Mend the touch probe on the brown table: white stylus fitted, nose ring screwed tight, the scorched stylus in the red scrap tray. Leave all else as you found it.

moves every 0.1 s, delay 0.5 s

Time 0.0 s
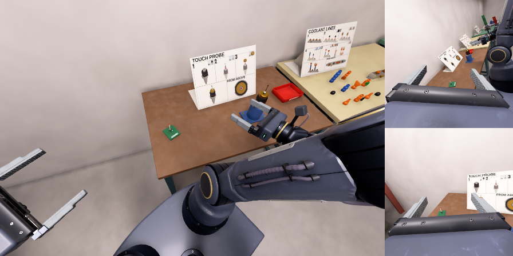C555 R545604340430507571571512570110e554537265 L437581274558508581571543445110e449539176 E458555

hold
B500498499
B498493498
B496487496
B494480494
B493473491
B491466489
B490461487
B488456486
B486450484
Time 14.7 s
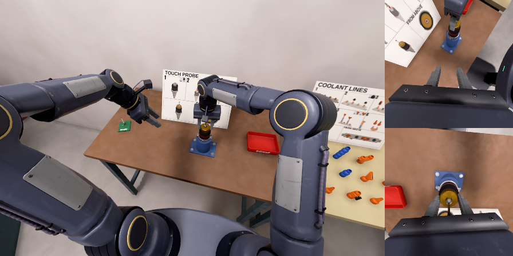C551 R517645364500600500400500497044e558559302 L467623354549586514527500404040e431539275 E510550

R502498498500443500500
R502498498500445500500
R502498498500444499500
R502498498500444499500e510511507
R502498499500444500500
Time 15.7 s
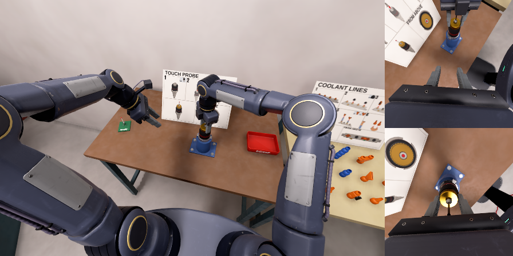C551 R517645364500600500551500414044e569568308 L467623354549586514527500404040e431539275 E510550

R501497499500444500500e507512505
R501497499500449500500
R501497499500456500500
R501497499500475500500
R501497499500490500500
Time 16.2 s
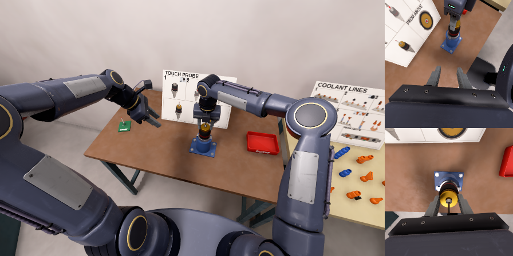C551 R517645364500600500600500500044e573573311 L467623354549586514527500404040e431539275 E510550

hold
hold
hold
R501499499
hold
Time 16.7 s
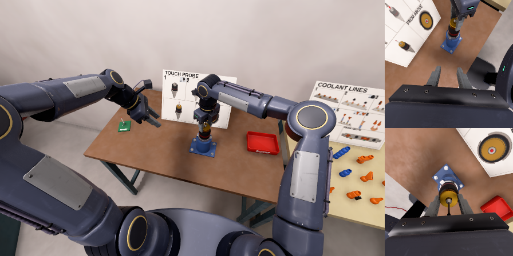C551 R517645364500600500575500566044e576577313 L467623354549586514527500404040e430539275 E510550

hold
hold
R501499499500500500510
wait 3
R500499498500508500500
R500499498500526500500
R500498499500543500500
R500498499500552500500
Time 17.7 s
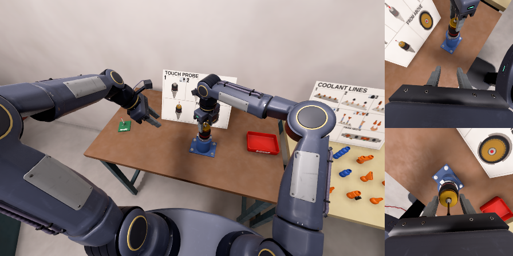C551 R517645364500600500575500567054e576577313 L467623354549586514527500404040e430539275 E510550

R500499499500554500500
R501499499500556500500e495493497
R501499499501555500500
R501499499501557500500
R500499498500556500500
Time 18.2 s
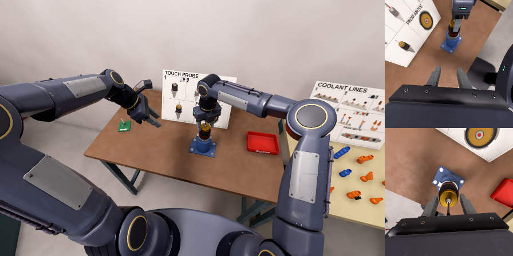C551 R517645364500600500596500528054e574575312 L467623354549586514527500404040e430539275 E510550

R500499499500555500500
R501499499500555500500
R501499499500556500500
R500499499500556500500e492494496
R500499499500556500500
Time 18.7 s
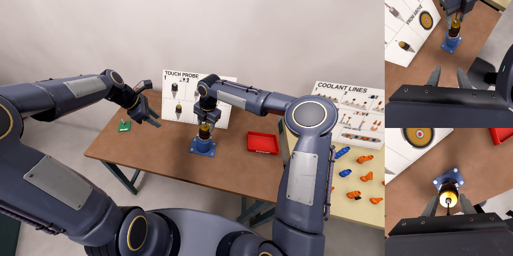C551 R517645364500600500572500431054e571570309 L467623354549586514527500404040e430539275 E510550

R501500499500555500500
R501499499500556500500
R501499498500556500500
R500499499500556500500
R500500499500555500500
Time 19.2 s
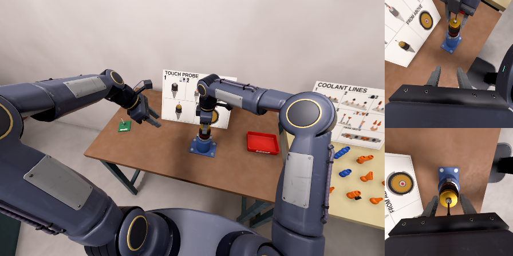C551 R517645364500600500477500403054e566565307 L467623354549586514527500404040e431539275 E510550

R501500499500556500500
R501499499500557500500
R501499498500555500500e490496496
R500499498501556500500
R501499499501556500500
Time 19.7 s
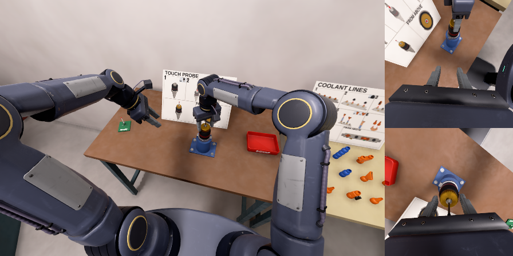C551 R517645364500600500408500461054e560561304 L467623354549586514527500404040e431539275 E510550

R501499499500555500500
R501499499500556500500
R500500499500555500500
R500500499500556500500
R501500499500557500500
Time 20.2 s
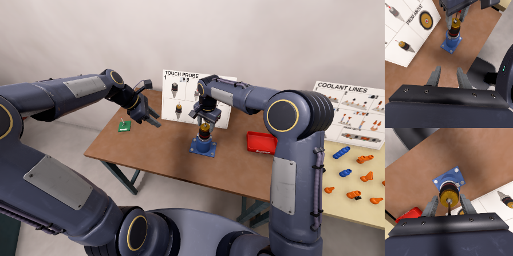C551 R517645364500600500426500567054e553557300 L467623354549586514527500404040e430539275 E510550

R501499499501555500500
R501499499501555500500e488499496
R500499498500552500500
R501499498500543500500e480502495
R501499499500523500500
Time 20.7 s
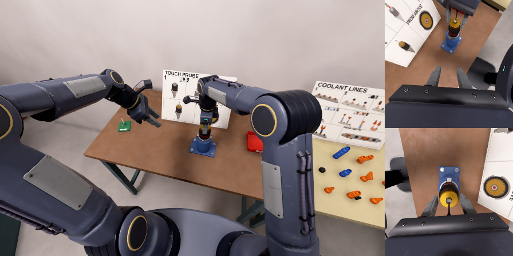C551 R517645364500600500511500599054e545556298 L467623354549586514527500404040e431539275 E510550

hold
hold
R501500499500499500480
hold
hold
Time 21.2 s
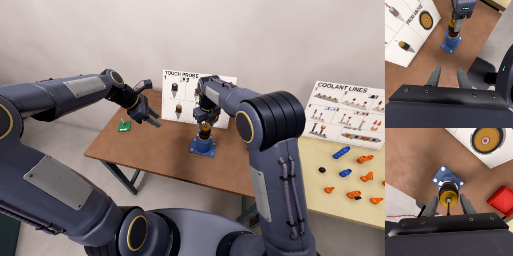C551 R517645364500600500589500545054e537555294 L467623354549586514527500404040e431539275 E510550

hold
hold
hold
R501499499501493500500
R501499499501475500500
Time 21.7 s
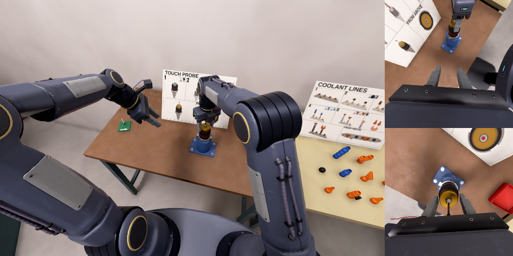C551 R517645364500600500590500544046e535556294 L467623354549586514527500404040e431539275 E510550

R501499499500458500500
R501498499500449500500
R501498499500446500500
R501498499500445500500
R501498499500443500500
R501498498500444501500
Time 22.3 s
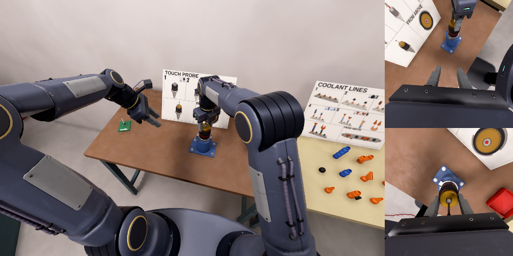C551 R517645364500600500582500558045e537555295 L467623354549586514527500404040e431539275 E510550

R501498498500443501500
R501498498500445500500
R501498498500444500500
R501498498500444500500
R501498498500444500500
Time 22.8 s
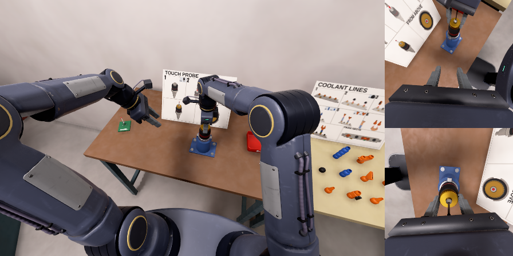C551 R517645364500600500496500600045e545556297 L467623354549586514527500404040e431539275 E510550

R501498498500443500500
R501498498500443500500
R501498498500444500500
R501498498499443500500
R501498498499444500500
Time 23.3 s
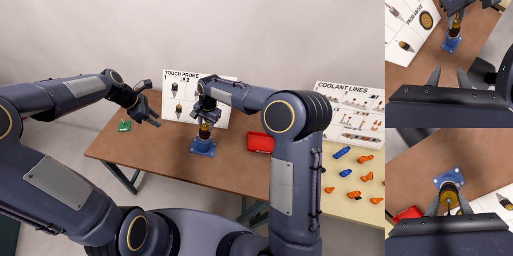C551 R517645364500600500412500547045e552557300 L467623354549586514527500404040e431539275 E510550

R501498498500444500500
R502498498500444500500e514509507
R502498498500443500500
R502498498500444500500
R502498498500445500500
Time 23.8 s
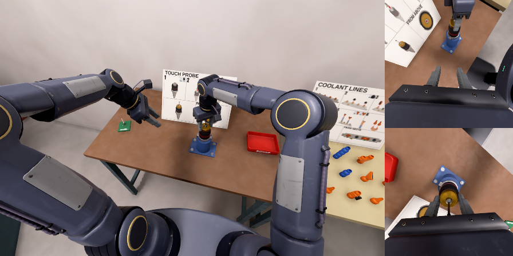C551 R517645364500600500415500448045e559560303 L467623354549586514527500404040e431539275 E510550

R502498498500445500500
R502498498500444500500
R501498499500445500500
R501497499500443500500
R501497499500444500500
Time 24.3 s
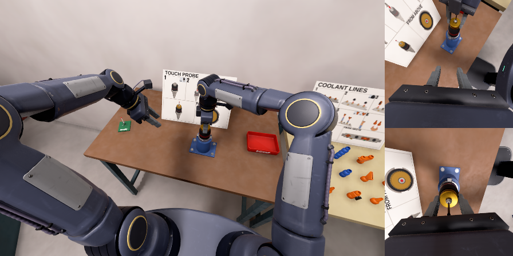C551 R517645364500600500503500400045e566564306 L467623354549586514527500404040e431539275 E510550

R501497499500443500500e509512506
R501497499500444500500
R501497499500446500500
R501497499500449500500
R501497499500460500500
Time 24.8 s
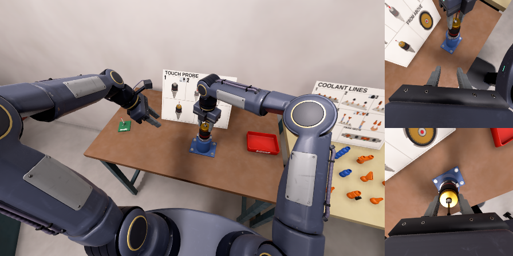C551 R517645364500600500587500451045e570569309 L467623354549586514527500404040e431539275 E510550

R501497499500477500500
hold
hold
hold
hold
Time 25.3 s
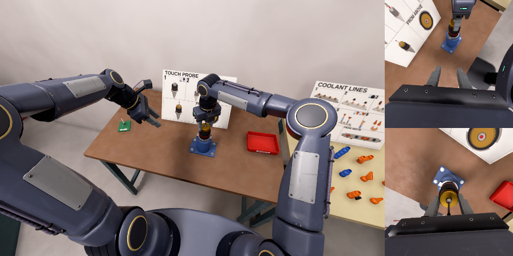C551 R517645364500600500588500548045e574574311 L467623354549586514527500404040e431539275 E510550

R501499499
hold
hold
hold
R501499499500500500510
R501499499500500500509
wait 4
R500499498500503500500
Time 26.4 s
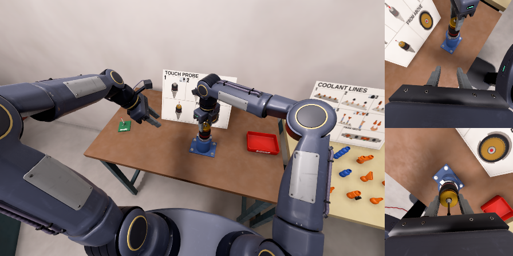C551 R517645364500600500576500565045e574575312 L467623354549586514527500404040e431539275 E510550

R500499498500515500500
R500498499500529500500
R501498499500542500500
R501498499501551500500
R500499499501555500500
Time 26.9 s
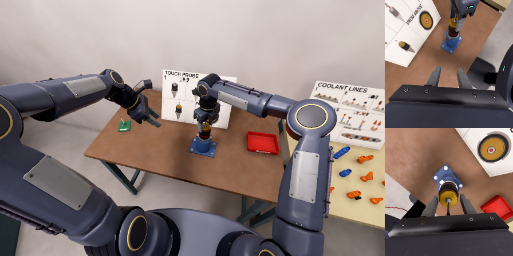C551 R517644364500600500577500564054e574575312 L467623354549586514527500404040e430539275 E510550

R500499499500556500500
R500499499500556500500e493494497
R501499499500556500500
R501500498500557500500
R501499498500556500500
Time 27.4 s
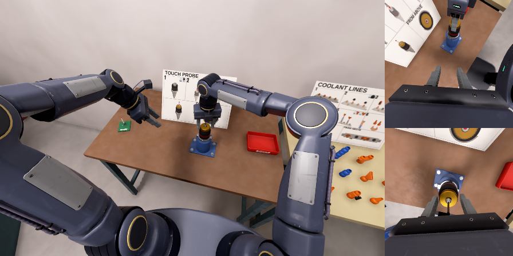C551 R517644364500600500599500511054e572571310 L467623354549586514527500404040e430539275 E510550

R500499499500556500500
R501499499500555500500
R501499499500556500500
R500499499500555500500
R501499499500556500500
